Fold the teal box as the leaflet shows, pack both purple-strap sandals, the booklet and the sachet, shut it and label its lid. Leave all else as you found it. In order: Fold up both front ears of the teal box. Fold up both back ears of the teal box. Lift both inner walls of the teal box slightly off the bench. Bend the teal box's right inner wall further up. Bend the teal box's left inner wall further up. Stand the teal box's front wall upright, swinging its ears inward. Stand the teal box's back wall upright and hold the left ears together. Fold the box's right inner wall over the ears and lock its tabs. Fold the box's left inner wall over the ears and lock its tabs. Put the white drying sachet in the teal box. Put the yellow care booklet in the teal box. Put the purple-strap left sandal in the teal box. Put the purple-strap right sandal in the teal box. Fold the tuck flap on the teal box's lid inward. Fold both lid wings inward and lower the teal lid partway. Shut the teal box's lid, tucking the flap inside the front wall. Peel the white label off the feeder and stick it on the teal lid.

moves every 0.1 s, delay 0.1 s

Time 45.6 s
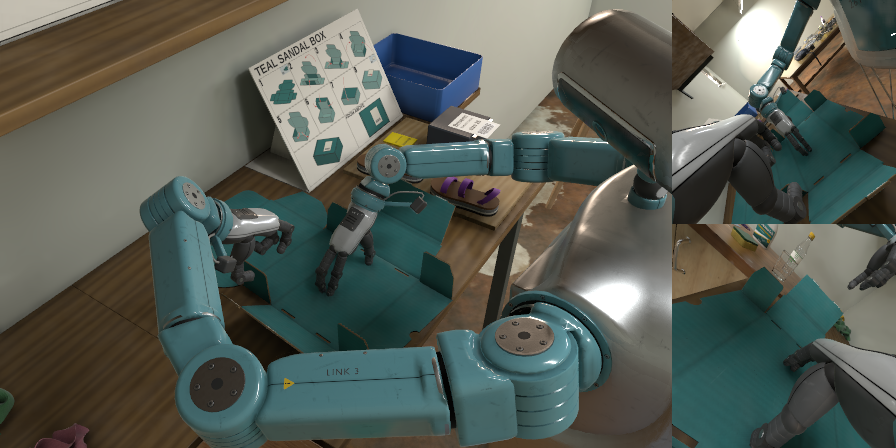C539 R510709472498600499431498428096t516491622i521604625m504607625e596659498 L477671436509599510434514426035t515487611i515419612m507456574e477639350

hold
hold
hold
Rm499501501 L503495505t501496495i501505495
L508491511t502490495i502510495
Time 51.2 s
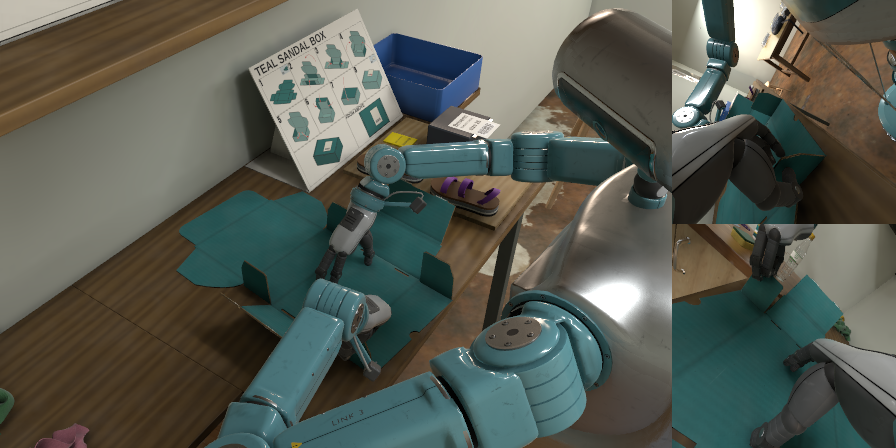C539 R510709472498600499431498428096t516492623i521604625m504606625e596659497 L513699420479596519436501423009t518470607i518437608m506457574e482647327

Rm499501501 Lt500498500i501505500
Lt500497500i500505500
Lt500496500i500505500
Lt500496500i500505500
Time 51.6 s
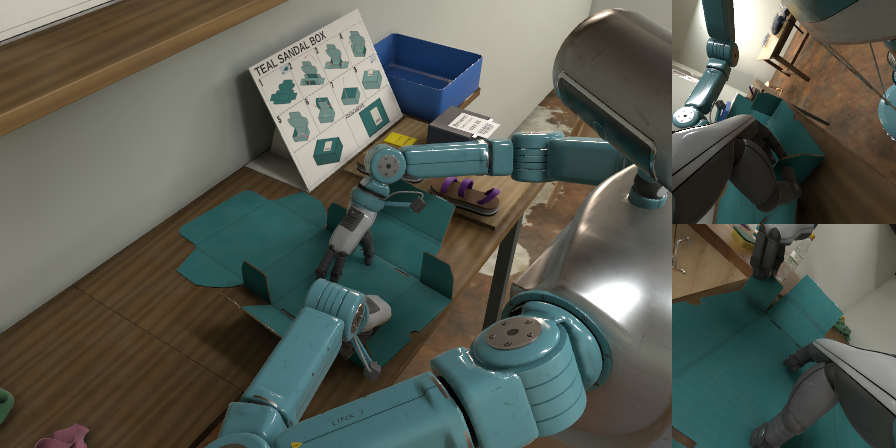C539 R510709472498600499431498428096t516492623i521604625m504606625e596659497 L513699420479596519436501423003t517467607i518443608m506457574e482647327

Li501506500
Rm499501500 Lt500497499i501505499
Lt500497499
Lt500497500
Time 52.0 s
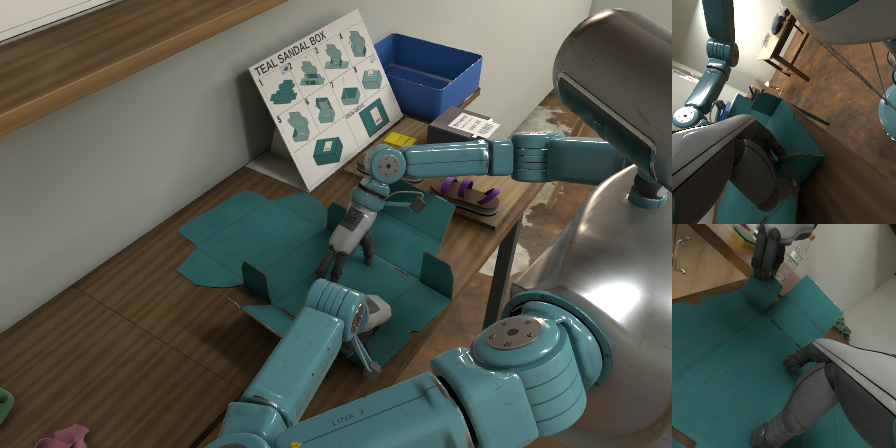C539 R510709472498600499431498428096t516492623i521604625m504606625e596659497 L513699420479596519436501423000t518464606i519448608m506457574e482647327

Lt500499499i500503498
Lt501496497i501506496m500500497
Rt500501500 Lt501493495i502509494
Lm500500497
Lt501491496i502509495m500500497
Lm500500497
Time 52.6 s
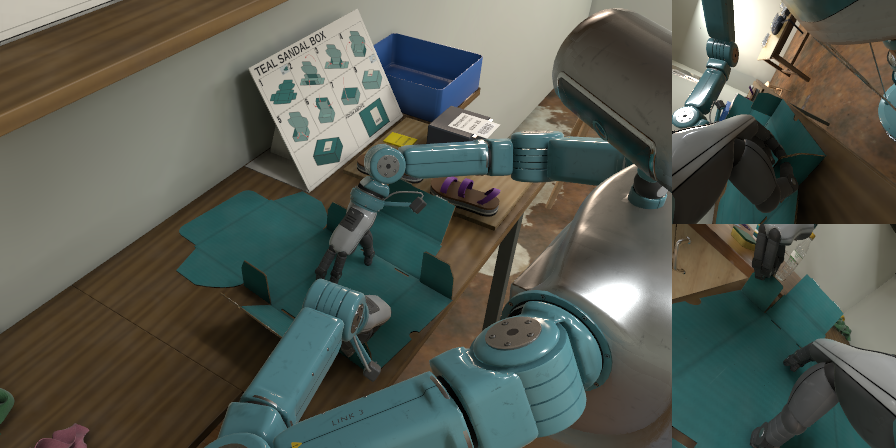C539 R510709472498600499431498428096t516492623i521604625m504607625e596659497 L513699420479596519436501423000t518463606i519449607m506456571e482647327

Lm500500497
Lm500500497
Rm499500501
L496499502498500498500i502509494m500500497
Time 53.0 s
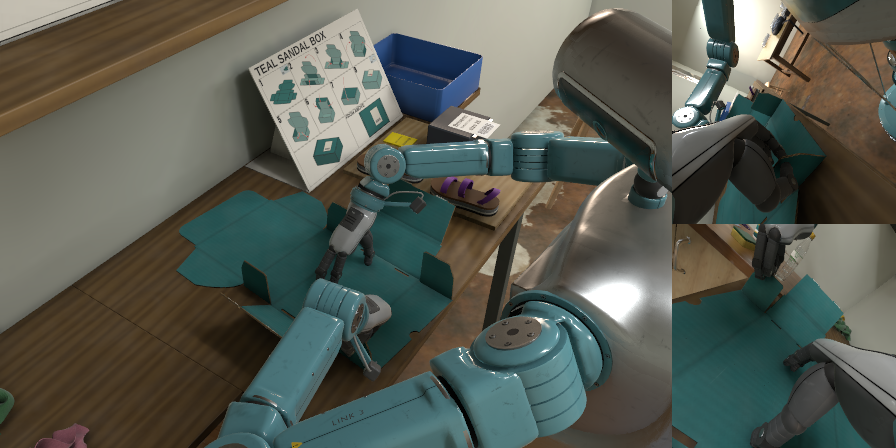C539 R510709472498600499431498428096t516492622i521604625m504607625e596659497 L514699420479596519436501423000t518463606i519449608m506456567e482647327

L494496505496500496500
L490494509494500494500m500500497
L487493511492499492500
Rm499500501 L485493514491499490500
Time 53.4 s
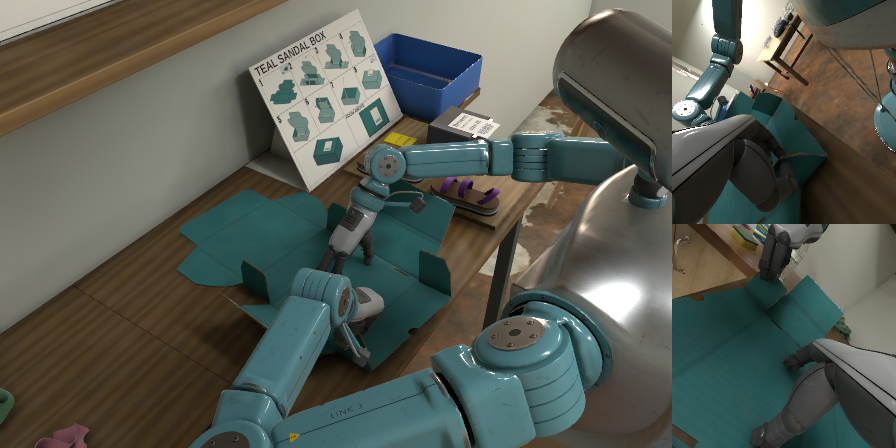C539 R510709472498600499431498428096t516493623i521604625m503607625e596659497 L510697423488599510436500423000t518463606i519449608m506456564e480646332

Rm500500501 L483493516490500488500m500499499
Rt500499500m502499502 L481495518489500488500
Rm502499501 L480498520489500487500
Rm503498501 L480502520488500487500
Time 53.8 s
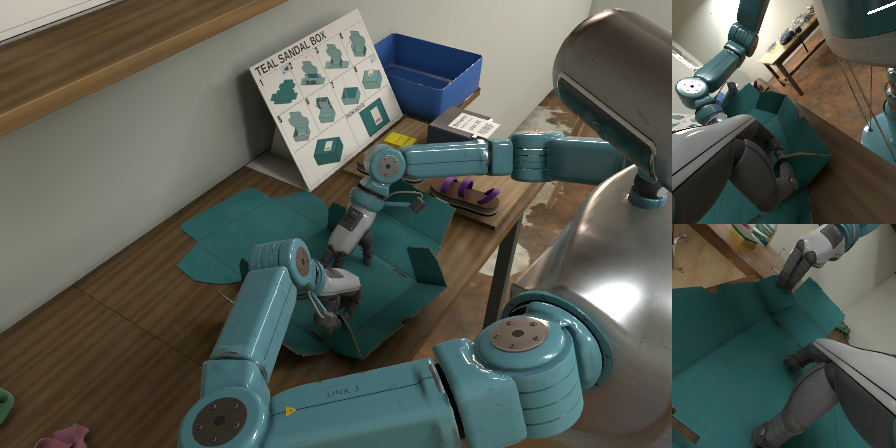C539 R510709472497600499430498428096t516493623i521604625m501608626e596659497 L504695429506600495436500423000t518463606i519449608m506455563e479646344

L480506519488500488500
Rm504498501 L481510518489500488500
Rm504497501 L483513516489499488500
Rm505497501 L485515513490499490500
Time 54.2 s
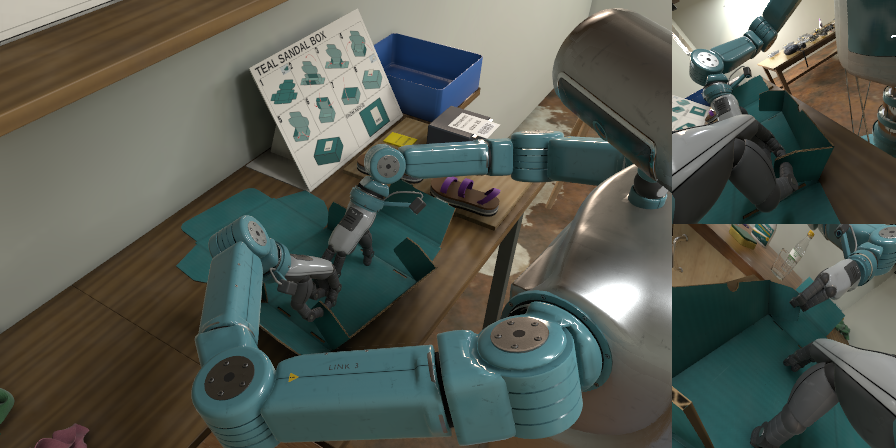C539 R510709472498600500430498428096t516493623i521604625m502608625e596659497 L498698436525594479436500423000t518463606i519449608m506455563e480649360

L488516511491500491500
L491515508493500493500
Rm504496501 L494513505495500496500
L497509502
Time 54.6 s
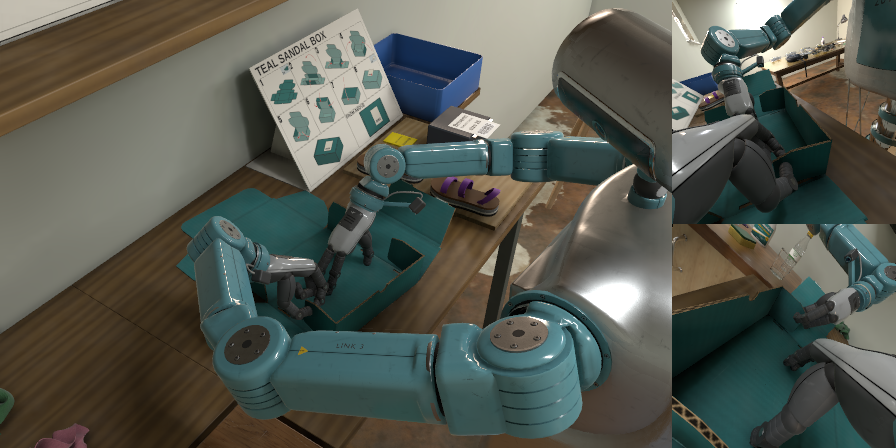C539 R510709472498600499430498429096t517493623i521604625m504608625e596659497 L494702439535589470436499423000t517463606i519449608m506455563e483651371

L499506500
Rm503495501
hold
hold
R503501500
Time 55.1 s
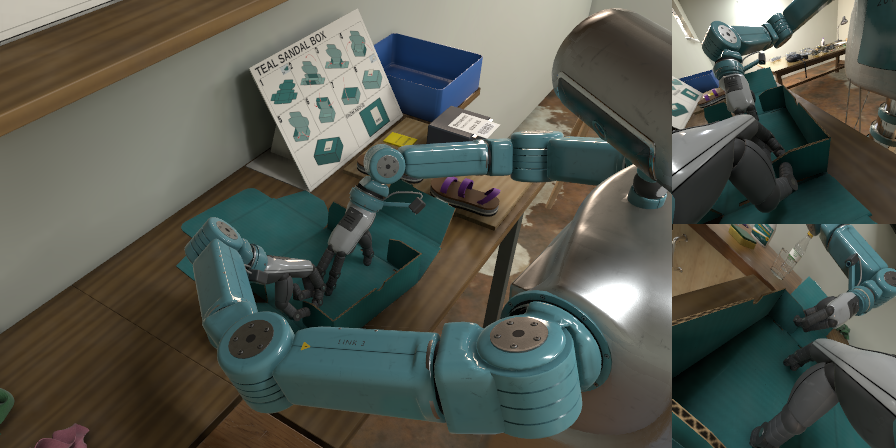C539 R510709472498600499430498428096t516492623i521604625m505607625e596659497 L494702439535588469436499423000t517463606i519449608m506455563e484651372

R503493500m502495501
R503482499501503497500t499498501m501495501
R503472497501509497500t499496501m498500500
R505468493500519495500t499496500m498503499
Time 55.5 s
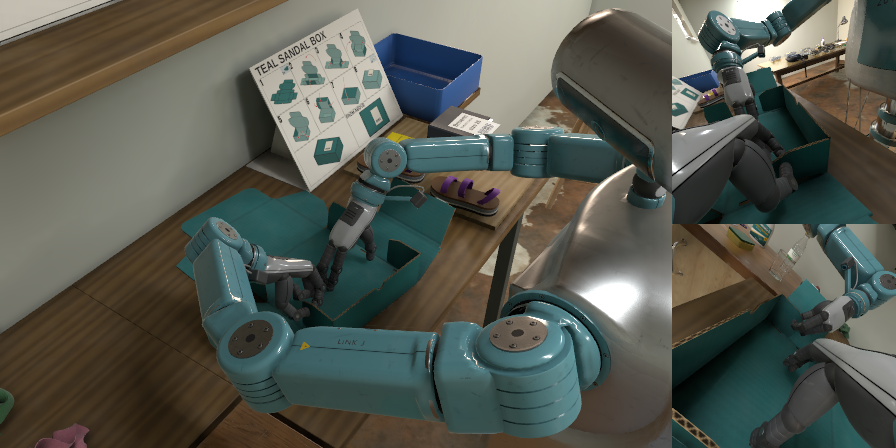C539 R511702471501600501426501433096t516490623i521604625m506603626e597656499 L494702439535588469436499423000t517463606i519449608m506455563e484651372

R508468490500528493500m498503499
R509471490501531492500
R509476489501531493500m499501500
R508486490500529493500
